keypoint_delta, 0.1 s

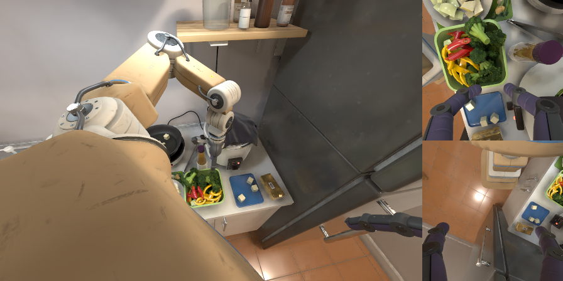R 250 230 -7, 0 100 0, -58 0 81, 126, tips 0 -74 146, 0 74 147. L 4 510 350, -9 100 0, -2 0 100, 33, tips 0 25 146, 0 -24 146. Base. Head 54 47. Camera 703, 0 73 68, 100 0 0

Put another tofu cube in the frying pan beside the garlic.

R500500500499500500499499500i500500500 L556499496504500498491500508t500501500i500500500 B500500500 E500500
